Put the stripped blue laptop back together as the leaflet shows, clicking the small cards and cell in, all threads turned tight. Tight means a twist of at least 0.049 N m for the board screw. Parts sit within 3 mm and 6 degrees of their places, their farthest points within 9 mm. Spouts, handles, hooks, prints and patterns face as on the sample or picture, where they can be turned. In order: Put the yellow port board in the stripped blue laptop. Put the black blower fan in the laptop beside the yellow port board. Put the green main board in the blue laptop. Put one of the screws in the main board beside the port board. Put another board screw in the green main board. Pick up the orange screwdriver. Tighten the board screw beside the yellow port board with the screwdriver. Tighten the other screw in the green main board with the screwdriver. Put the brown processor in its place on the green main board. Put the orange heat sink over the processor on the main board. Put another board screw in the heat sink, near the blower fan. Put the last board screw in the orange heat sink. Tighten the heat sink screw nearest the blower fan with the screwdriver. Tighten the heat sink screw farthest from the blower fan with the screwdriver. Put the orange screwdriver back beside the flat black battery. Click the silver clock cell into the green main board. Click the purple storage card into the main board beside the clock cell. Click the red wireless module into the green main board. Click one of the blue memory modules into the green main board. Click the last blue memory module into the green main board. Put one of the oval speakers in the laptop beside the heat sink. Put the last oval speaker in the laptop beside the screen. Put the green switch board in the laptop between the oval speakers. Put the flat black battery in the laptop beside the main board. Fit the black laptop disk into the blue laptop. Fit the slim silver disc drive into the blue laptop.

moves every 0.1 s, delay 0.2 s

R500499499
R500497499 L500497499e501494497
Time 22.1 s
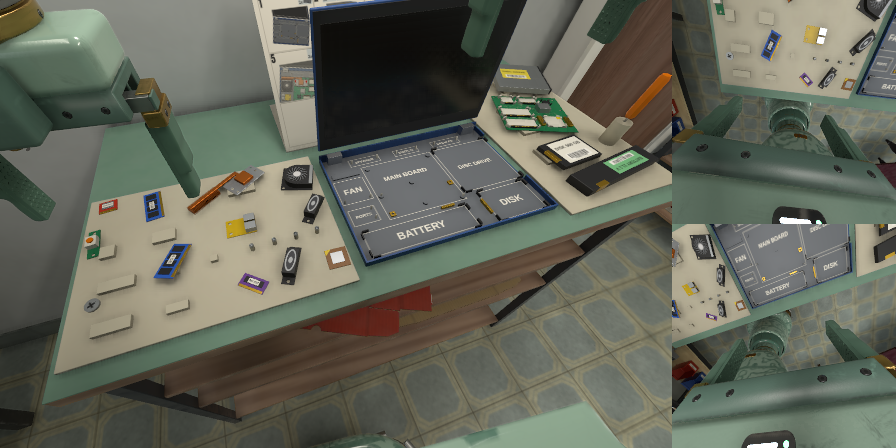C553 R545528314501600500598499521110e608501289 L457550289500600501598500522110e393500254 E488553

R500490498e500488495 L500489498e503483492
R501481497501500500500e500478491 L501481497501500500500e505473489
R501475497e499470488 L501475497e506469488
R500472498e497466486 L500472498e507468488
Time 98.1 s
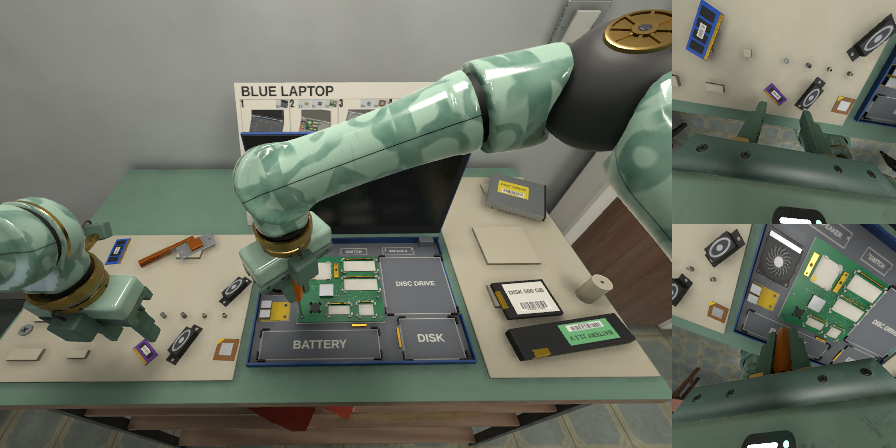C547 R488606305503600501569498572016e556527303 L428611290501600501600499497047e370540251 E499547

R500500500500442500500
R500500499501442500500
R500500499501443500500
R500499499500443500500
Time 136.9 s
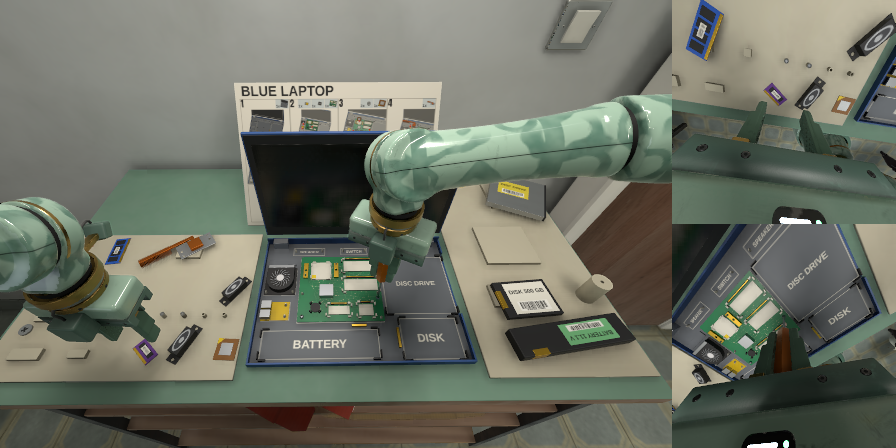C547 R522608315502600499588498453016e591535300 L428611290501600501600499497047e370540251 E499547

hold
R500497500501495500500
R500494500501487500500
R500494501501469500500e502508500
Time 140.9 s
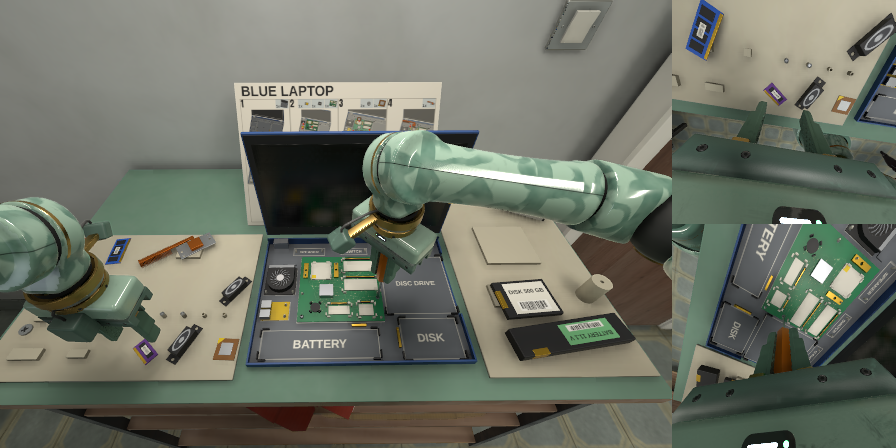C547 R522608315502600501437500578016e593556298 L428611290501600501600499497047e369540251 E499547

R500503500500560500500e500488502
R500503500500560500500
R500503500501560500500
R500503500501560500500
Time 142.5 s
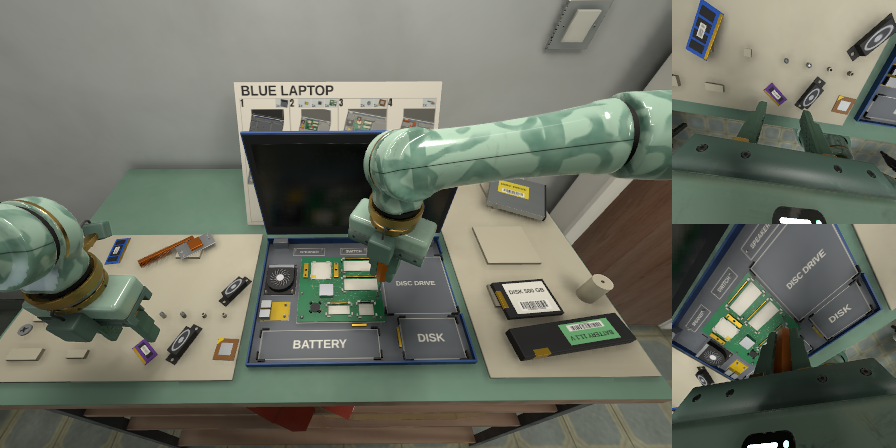C547 R522608315502600499588498452016e591534300 L428611290501600501600499497047e369540251 E499547

R500497499500453500500e502515500
R500500499500445500500
R500500500500443499500
R501500500500442499500
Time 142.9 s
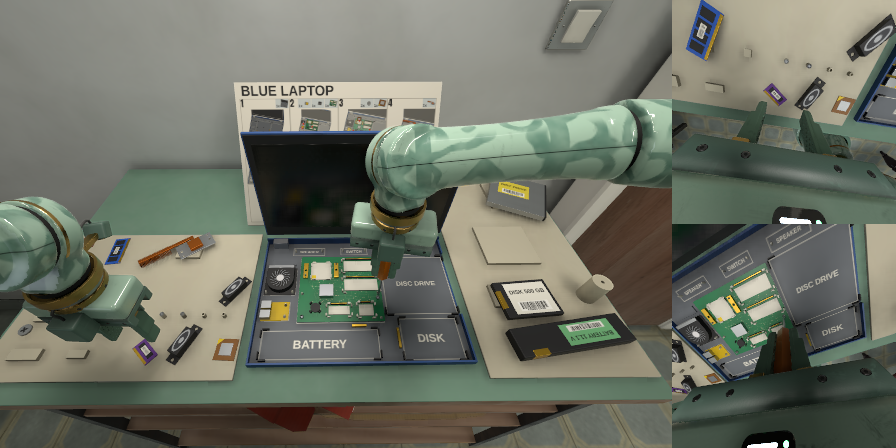C547 R522606315501600500600499494016e592538299 L428611290501600501600499497047e369540251 E499547

R501500499500442500500
R500500499500443500500
R500499500500443500500e500518499
R500500500500442500500
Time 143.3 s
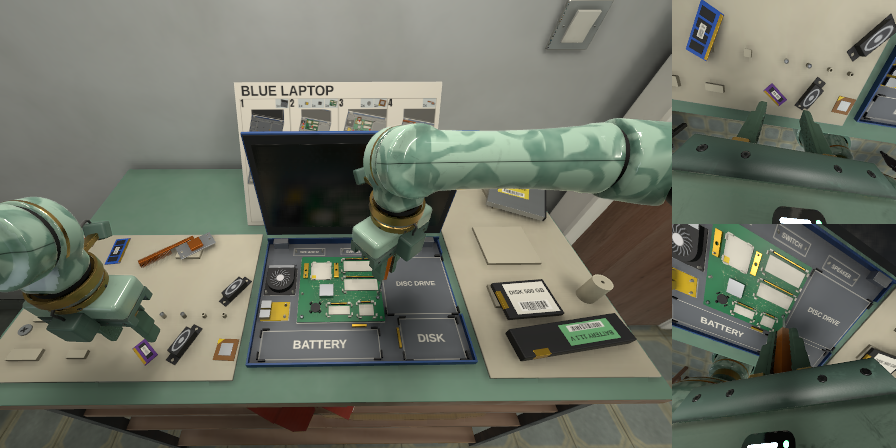C547 R523606315502600500569498572016e593544299 L428611290501600501600499497047e370540250 E499547

R501500500500442500500
R500500500501442500500
R500500499501442500500
R500500499500442499500e498518497
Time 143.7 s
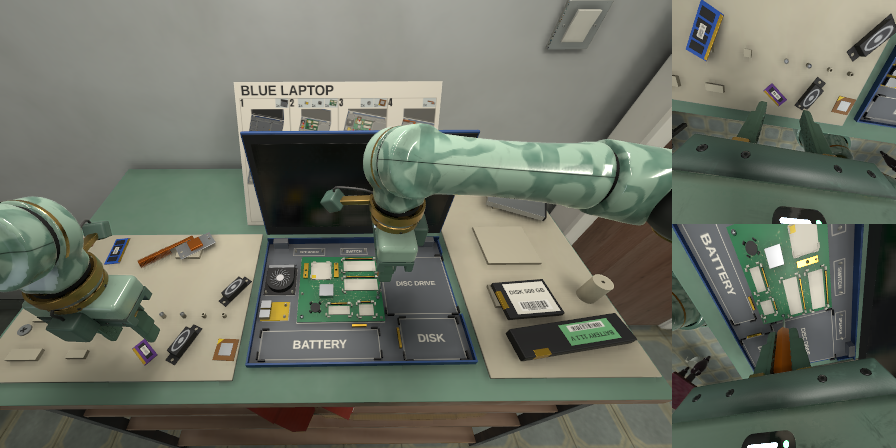C547 R522606315502600500490500599016e593551298 L428611290501600501600499497047e369540250 E499547

R500500500500443499500
R500500500500442500500
R500499500500442500500
R500499500500442500500e497519496
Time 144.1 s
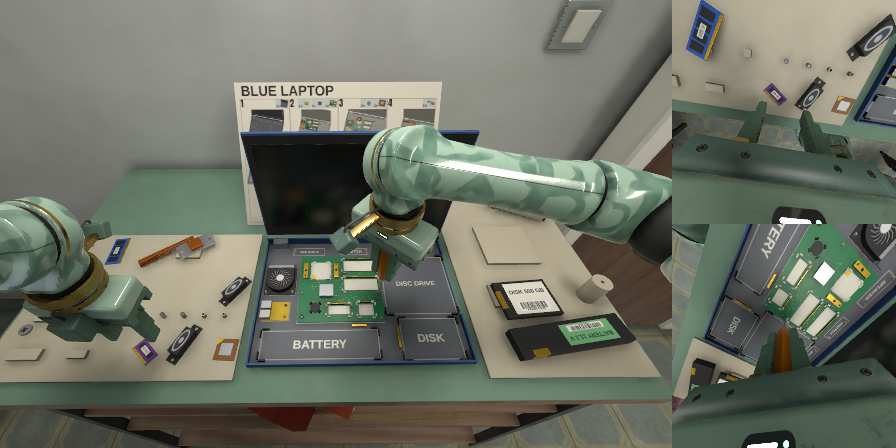C547 R522607315502600501418501557016e592558297 L428611290501600501600499497047e369540250 E499547

R500500500500442500500
R499500499500442500500
R499500499500443500500e494518495
R500500499500442500500
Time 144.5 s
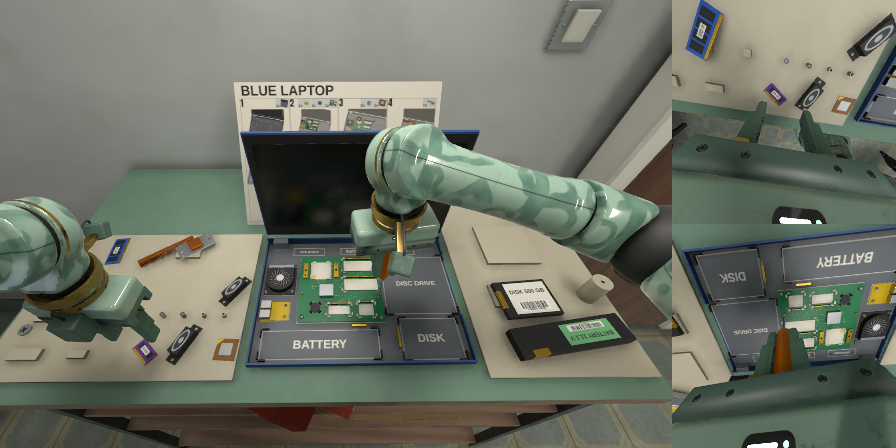C547 R522606315501600501404501473016e591566295 L428611290501600501600499497047e369540250 E499547

R500501500500446500500e496512496
R500504500501467500500
R500506499500492500500
R500504499500523500500
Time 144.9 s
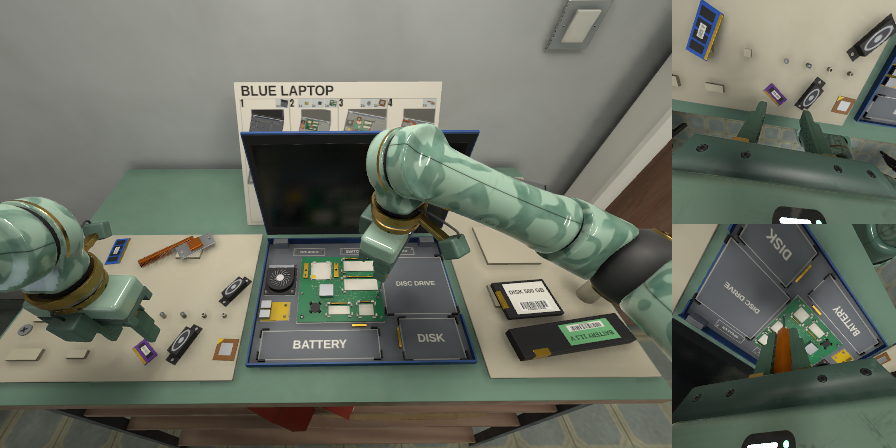C547 R522607315500600500457500410016e589572294 L428611290501600501600499497047e369540250 E499547

R500504500500547500500
R500504500500558500500
R500504500500560500500
R501504500500561501500e505487503
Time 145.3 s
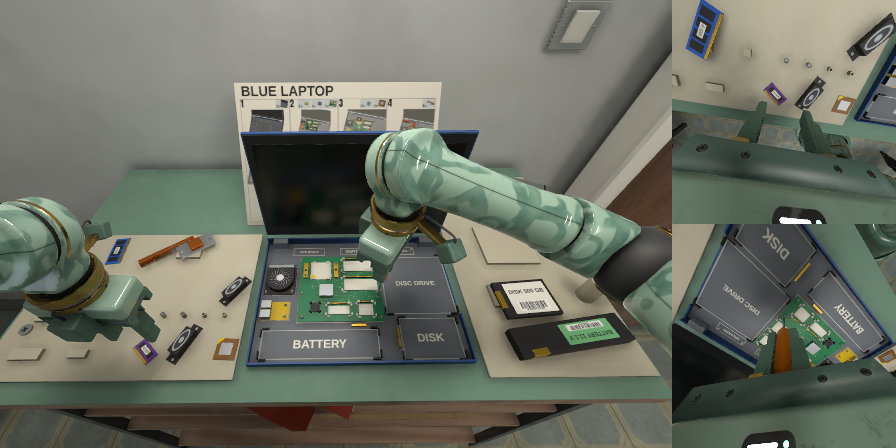C547 R522607315501600501436501423016e590570295 L428611291501600501600499497047e369540251 E499547

R501504500500560501500e504490502
R500504500500560501500
R500504500501561500500
R501503500501561500500
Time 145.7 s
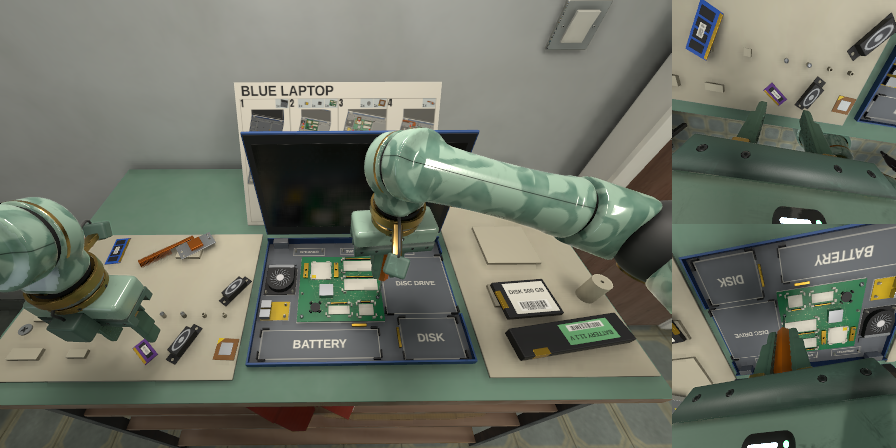C547 R522607315502600501400502500016e592563296 L428611290501600501600499497047e369540251 E499547

R501502500501560500500
R501502500500560500500e500487502
R500502500500560500500
R500502500500561500500
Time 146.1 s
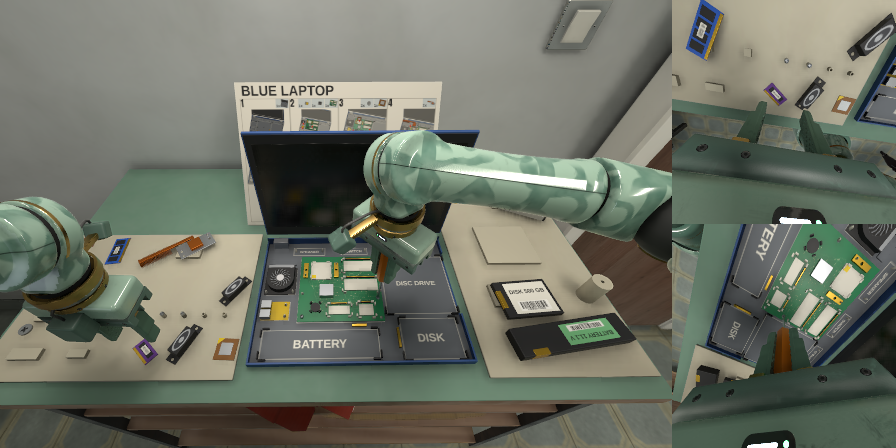C547 R522608315502600502437500578016e593555298 L428611290501600501600499497047e369540251 E499547

R500501500500560500500
R500501500500560500500
R500501500500559500500e500487501
R500501501500559500500
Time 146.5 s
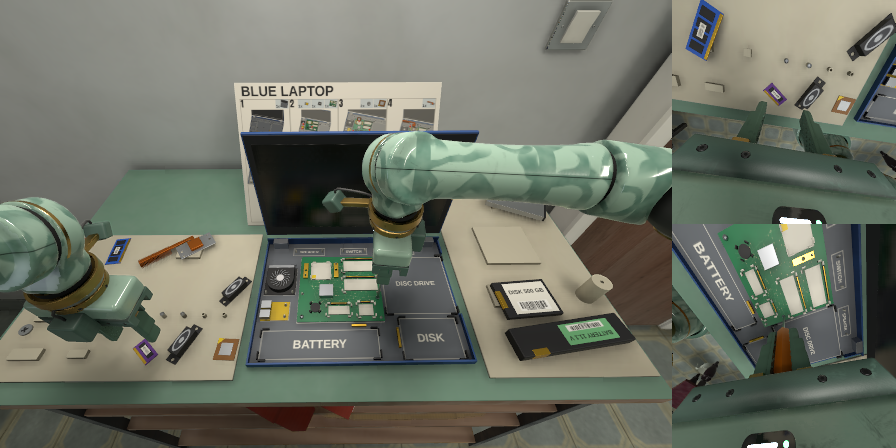C547 R522608315503600500521499598016e592549299 L428611290501600501600499497047e369540251 E499547

R500501501501559500500
R500501501501559500500
R500501501501559500500
R500501501501559500500
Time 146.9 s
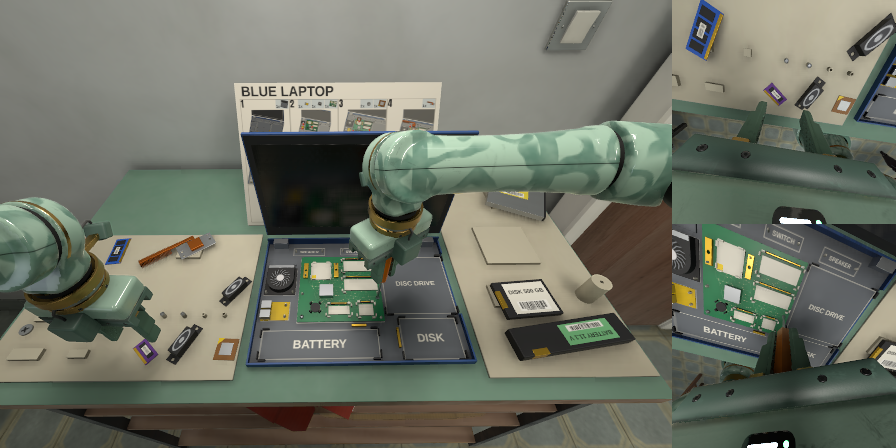C547 R522608315502600499589498545016e592542300 L428611291501600501600499497047e369540251 E499547

R500501501501555500500e499489500
R500501501501534500500
R501501501501512500500
hold
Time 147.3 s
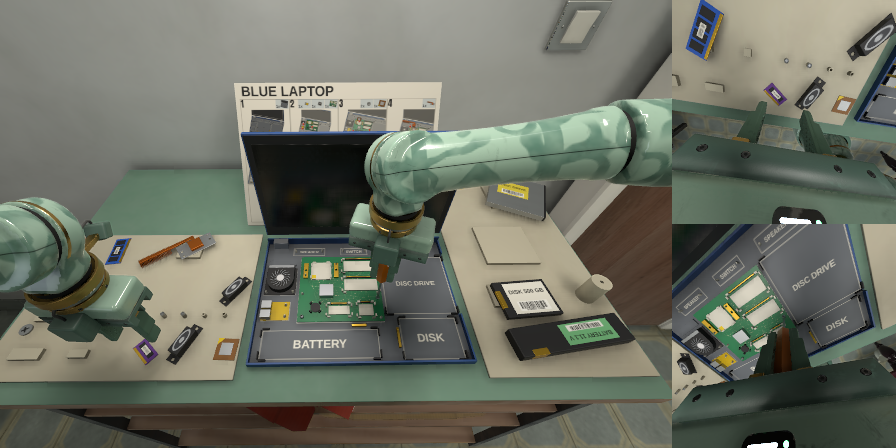C547 R522608315501600499592498461016e591536300 L428611291501600501600499497047e370540251 E499547

hold
R500497501501495500507
R500494500501487500500
R500494500501469500500
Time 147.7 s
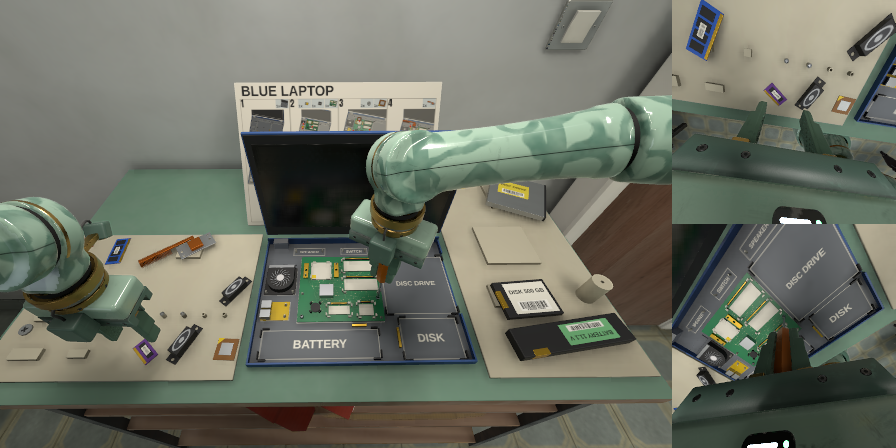C547 R523608315501600499587499451016e591535300 L428611290501600501600499497047e370540251 E499547

R500497499500451499500
R501499499500443499500
R501500500500443500500
R500500500500443500500e503519499
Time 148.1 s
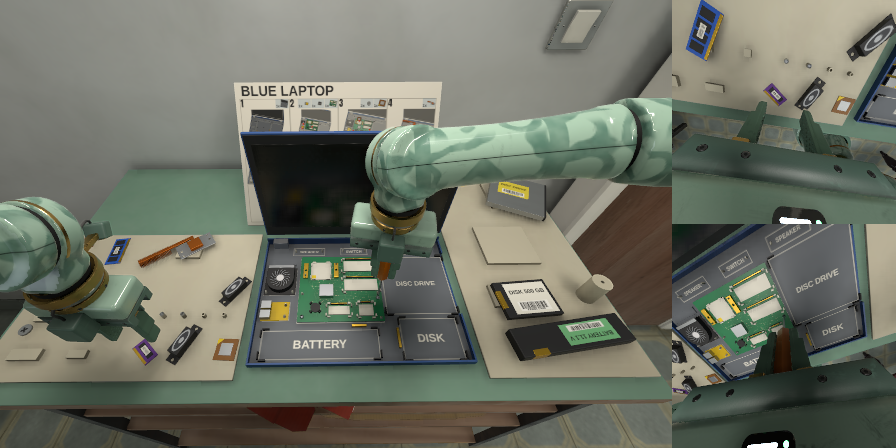C547 R522606315502600500600498494016e592537299 L428611290501600501600499497047e369540251 E499547

R500500500500443500500
R501500500500442500500
R501500500500442500500
R500500500500442499500
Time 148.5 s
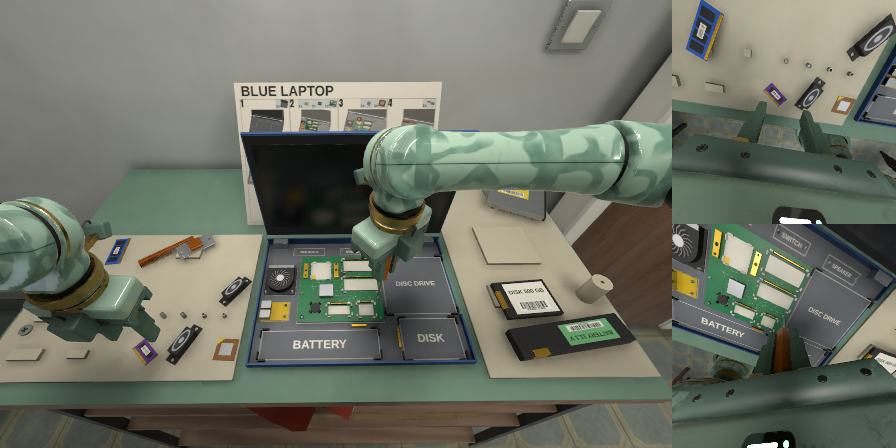C547 R522607315502600500570498572016e593544299 L428611290501600501600499497047e369540251 E499547

R500499500500442499500
R500499499500442500500e500519498
R500500500500443500500
R500500500500443500500
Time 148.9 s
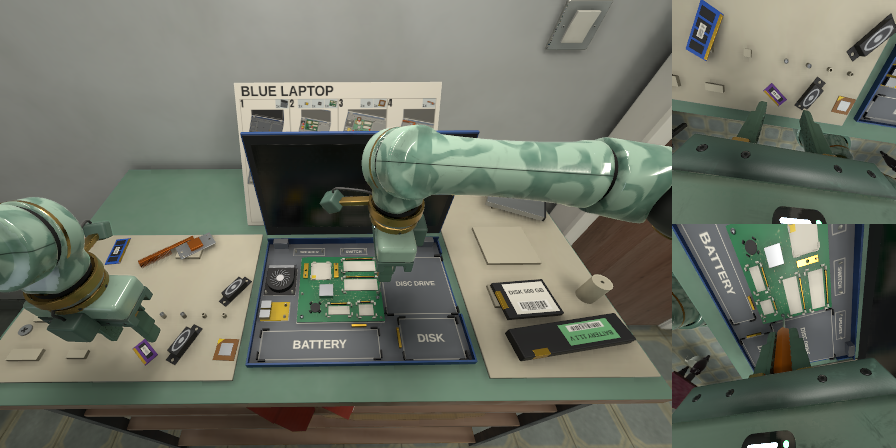C547 R522607315503600500490500599016e592550299 L428611290501600501600499497047e370540251 E499547

R500500500500442500500
R500500500500442500500
R500500500500443500500e498519495
R500500500500443500500
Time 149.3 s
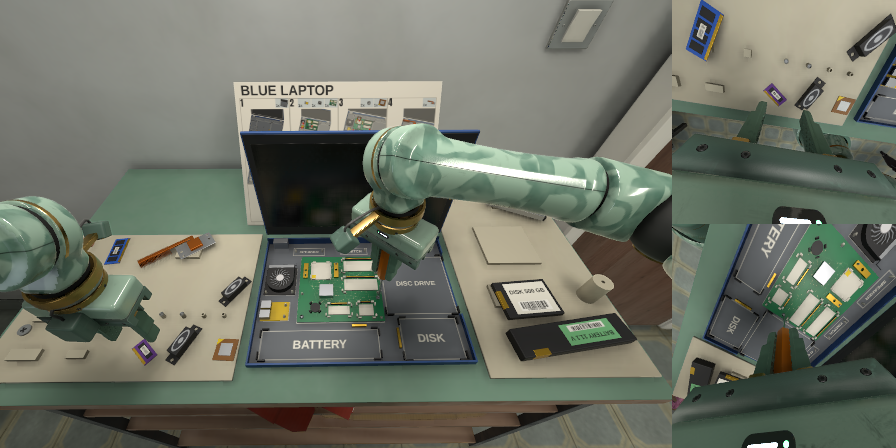C547 R522606315502600501417501556016e592558297 L428611290501600501600499497047e369540250 E499547

R499500499500442500500
R499500499500442500500e495519495
R500500499500443500500
R500500500500443500500
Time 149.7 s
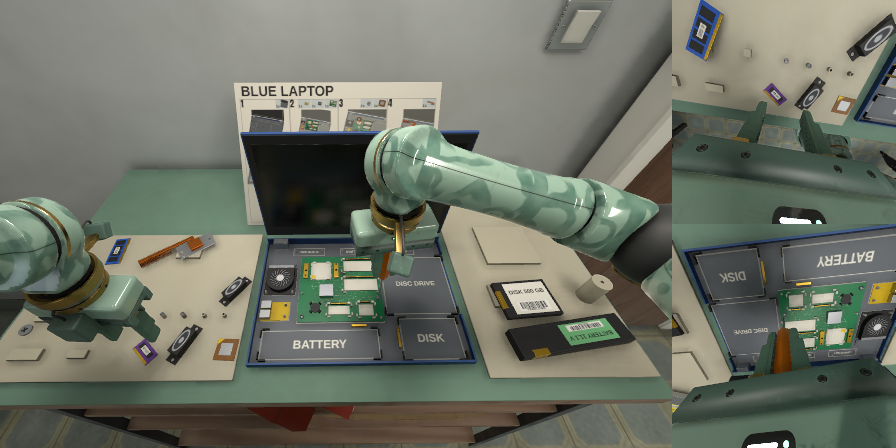C547 R522607315501600501401502484016e591565296 L428611290501600501600499497047e369540251 E499547

R499501500500446500500
R499504499500466500500
R500506499500492500500e502503499
R501504500501522500500
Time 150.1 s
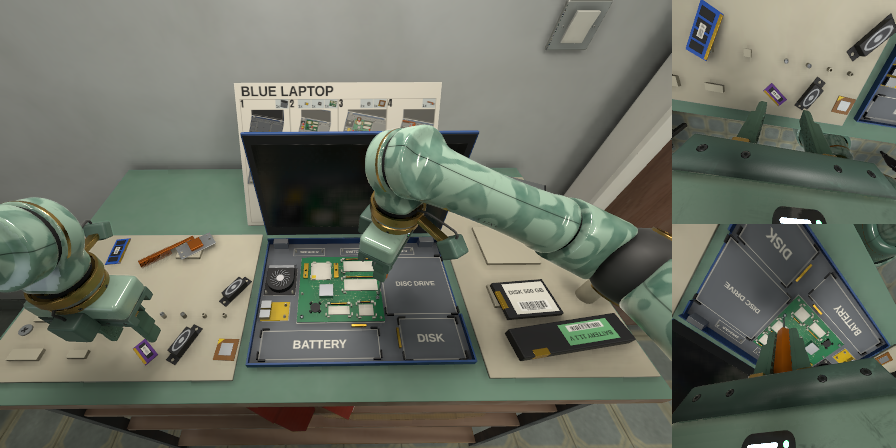C547 R521607315500600500457500410016e589573294 L428611290501600501600499497047e369540251 E499547

R501502501501544500500
R501501501501552500500
R501501501501550499500e504487504
R501501500500545499500
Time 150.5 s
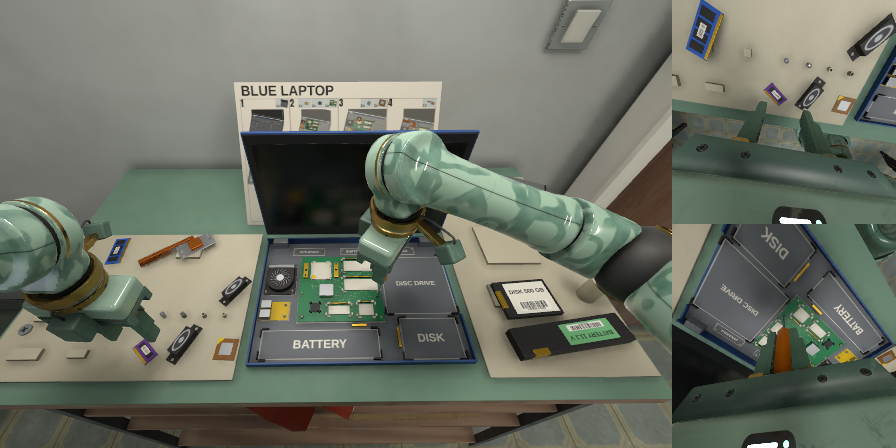C547 R521608315500600500437500422016e590570294 L428611290501600501600499497047e369540251 E499547

R501501500500540500500
R501501500500538500500
R501501500500538500500
R501501500500537499500
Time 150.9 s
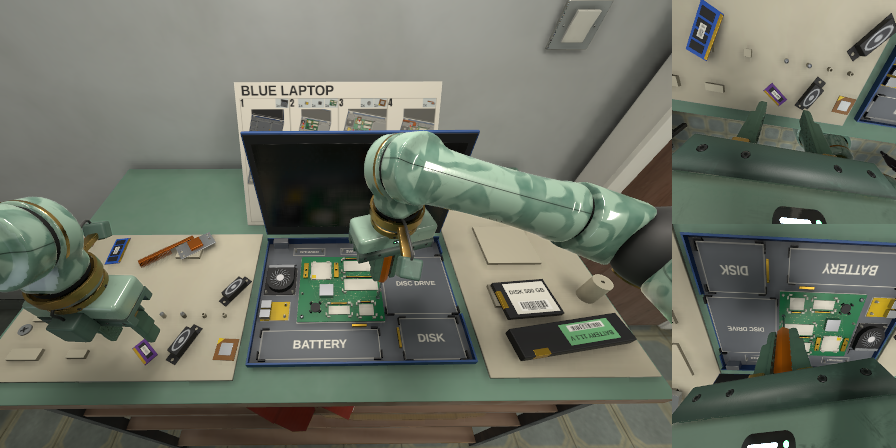C547 R522608315501600501403501478016e592565296 L428611290501600501600499497047e370540251 E499547

R501501500500537499500e500492502
R501501500500538500500
R501501500501537500500
R500501500500537500500
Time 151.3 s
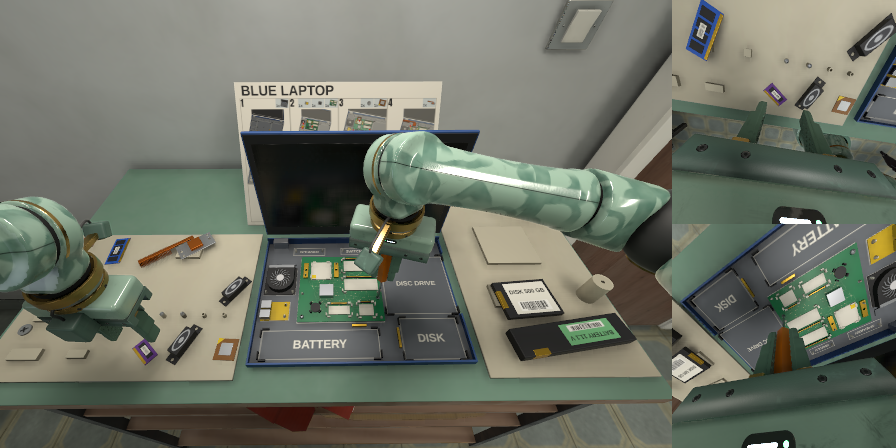C547 R522608315502600501406501533016e592560297 L428611290501600501600499497047e370540251 E499547

R500501500500537500500
R500501500500537500500
R500501499501537500500
R500501500501537500500
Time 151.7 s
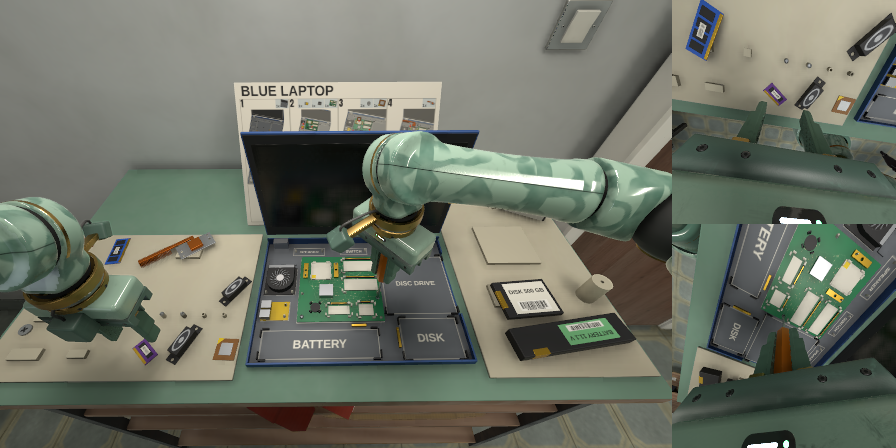C547 R522608315503600501437501577016e593555298 L428611290501600501600499497047e369540251 E499547

R500501500500537500500e500494501
R500501500500537501500
R500501500501538501500
R500501500501537500500
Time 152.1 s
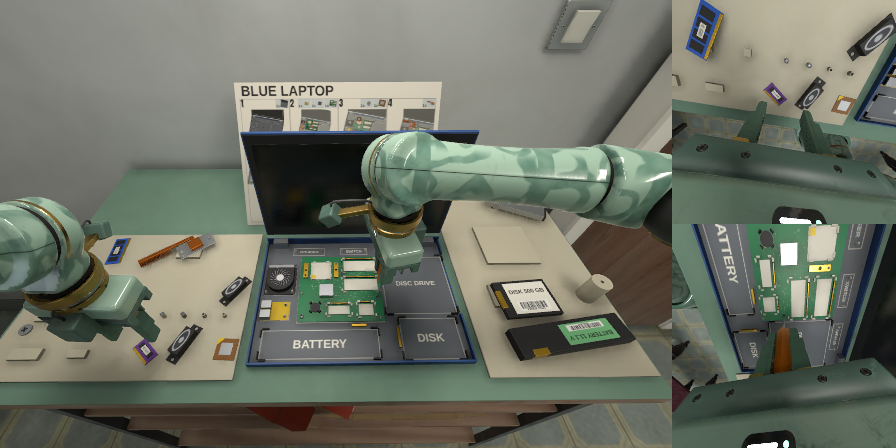C547 R522608315503600501486500599016e592551299 L428611290501600501600499497047e370540251 E499547

R500501500500537500500
R500501501500538500500
R500501501501538500500
R500501500501537500500
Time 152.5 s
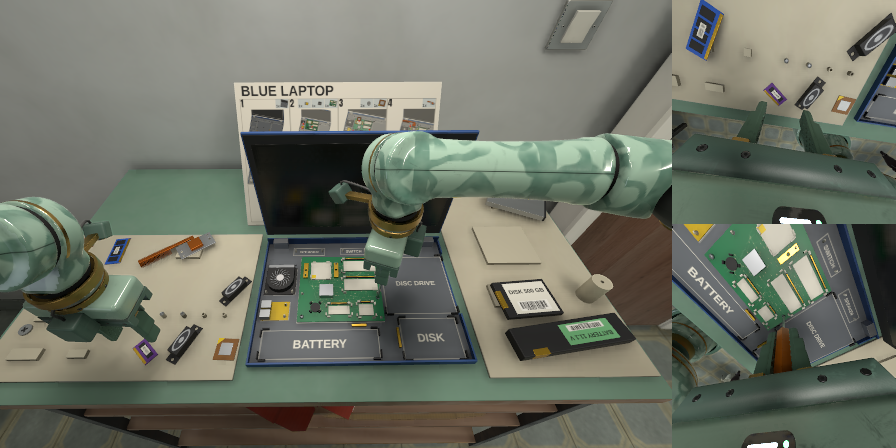C547 R523608315503600500540499592016e592547299 L428611290501600501600499497047e370540251 E499547

R500501500501535500500
R500501501501522500500
R500501501501508500500
hold
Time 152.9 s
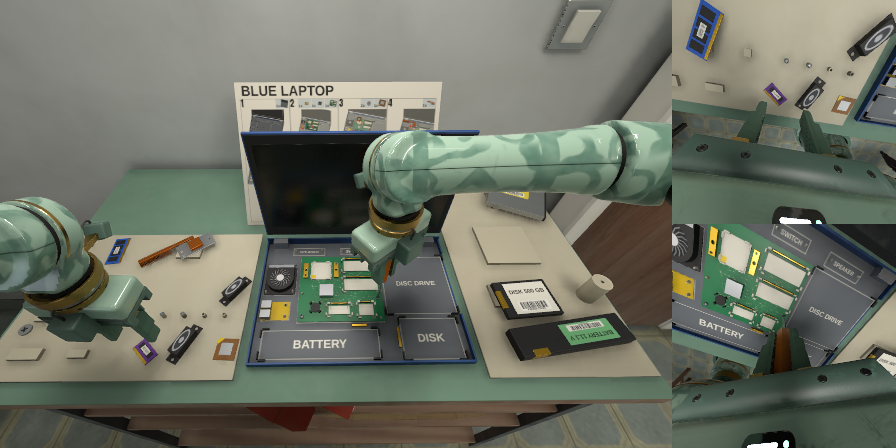C547 R523608315503600499582498558016e592542299 L428611290501600501600499497047e370540251 E499547

hold
R500501501501516500500e500500500
R500501501501529500500
R500501501501522500500
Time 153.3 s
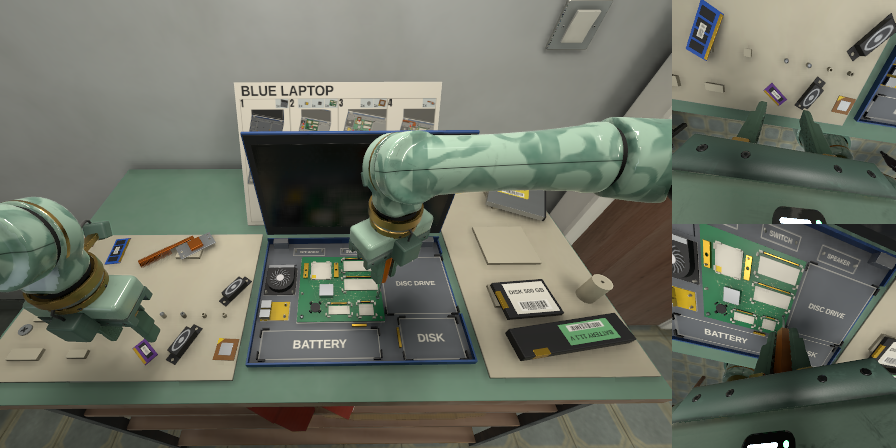C547 R522608315503600499585498552016e592542300 L428611290501600501600499497047e369540251 E499547

hold
hold
hold
R500501500501516500500
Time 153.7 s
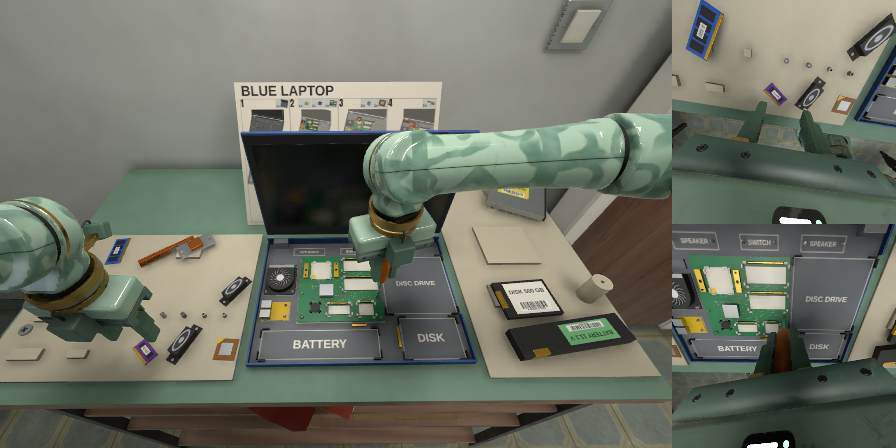C547 R522608315502600499596498527016e592540300 L428611290501600501600499497047e370540251 E499547

R500501500501529500500
R500501500500521500500
R500501500500508500500
hold
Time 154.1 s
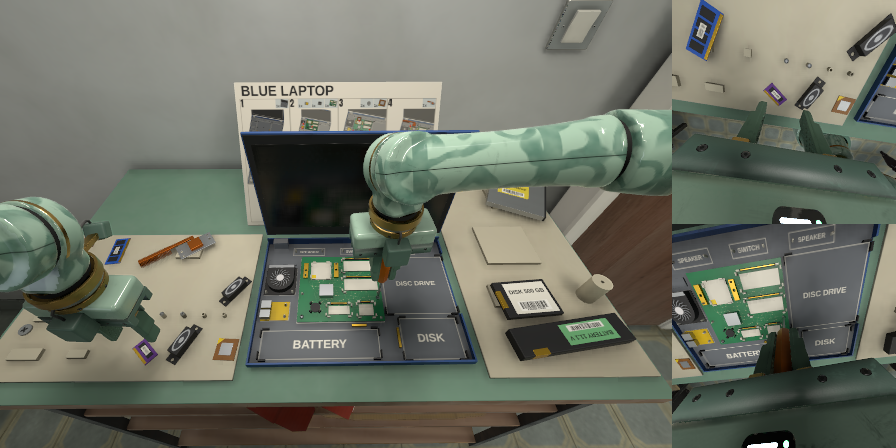C547 R522608315502600500599498511016e592539300 L428611290501600501600499497047e369540251 E499547

hold
R500500500500515500500
R500500500500528500500
R500500500500522500500
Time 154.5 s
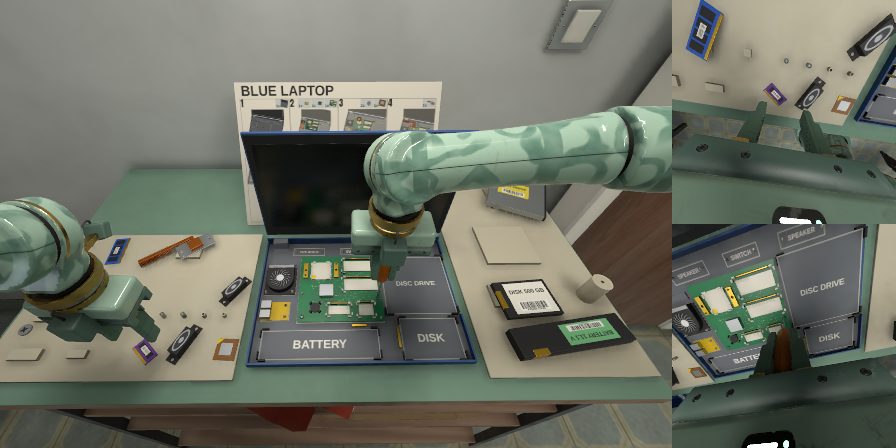C547 R522608315502600500600498498016e592538300 L428611290501600501600499497047e369540251 E499547

hold
hold
hold
hold
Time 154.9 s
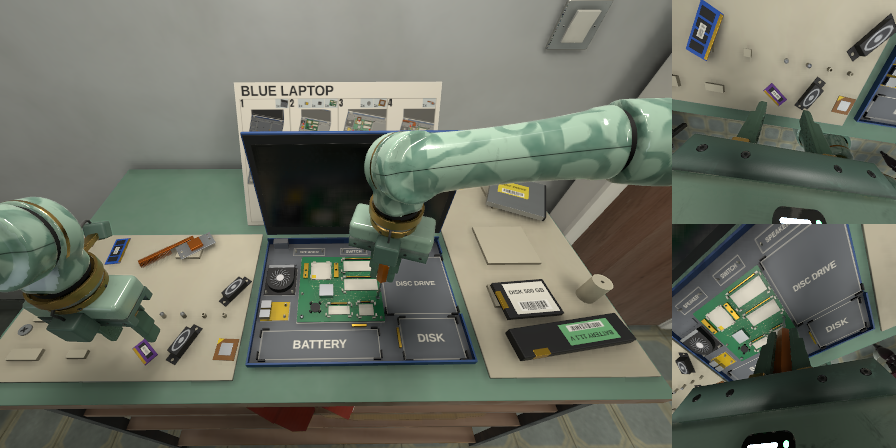C547 R522608315502600499596498471017e591536300 L428611290501600501600499497047e369540251 E499547

R500500500501515500500
R500500500501528500500
R500500500500522500500
hold
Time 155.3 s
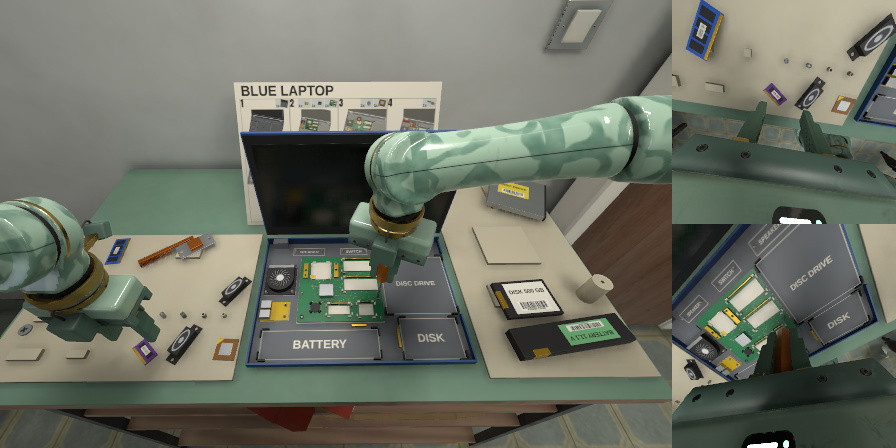C547 R522608315501600500591499458016e591535300 L428611290501600501600499497047e369540251 E499547

hold
R500500500500494500500
R500499500500488500500
R500496500501490500500
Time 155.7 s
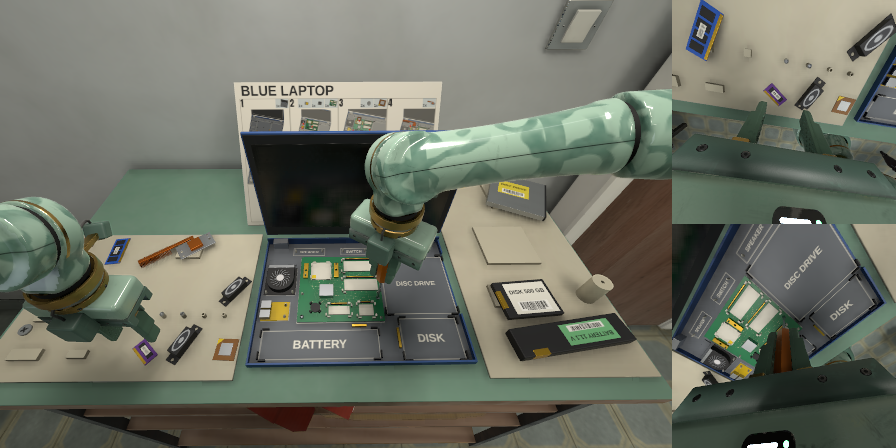C547 R523608315501600500584499446016e591533299 L428611290501600501600499497047e369540250 E499547

R501493500501492500500
R500494500500478500500e504506499
R500498499499461500500
R500500499500451500500
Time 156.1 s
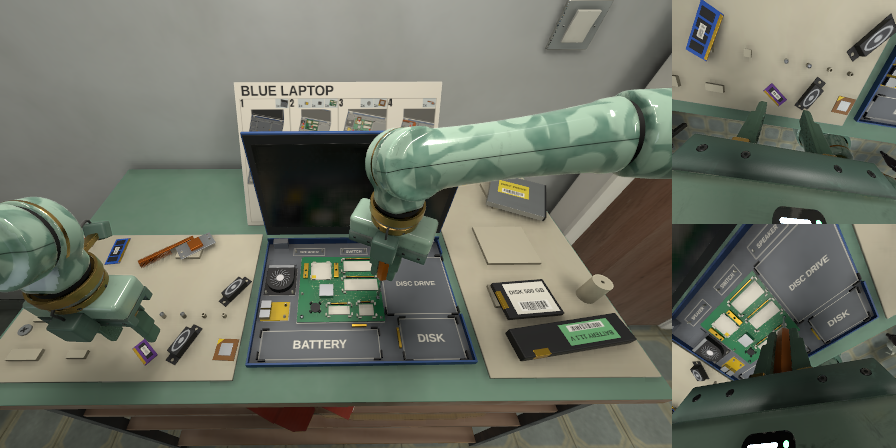C547 R523607315502600500593499463016e591534299 L428611290501600501600499497047e370540250 E499547

R500500499500447500500
R500500499500446500500
R501500500500446500500
R501500500500445500500
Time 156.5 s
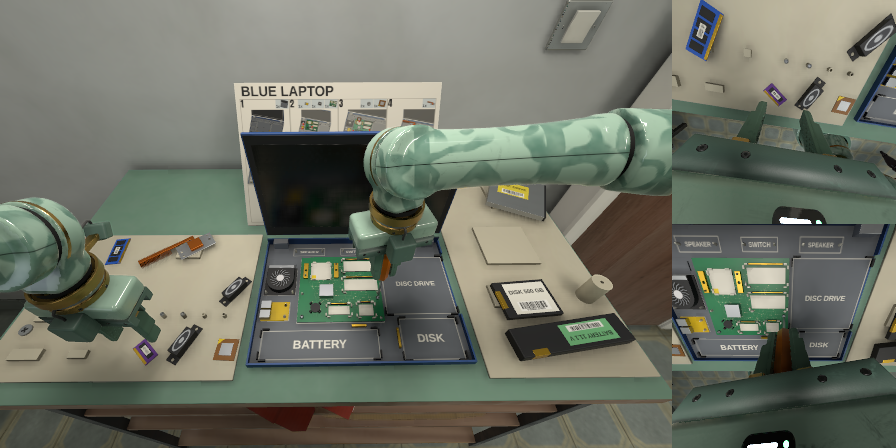C547 R522607315502600499594498535016e592539299 L428611290501600501600499497047e370540251 E499547

R501501500500449499500e501517499
R500504500501469499500
R500506500500491500500
R500504499500510500500
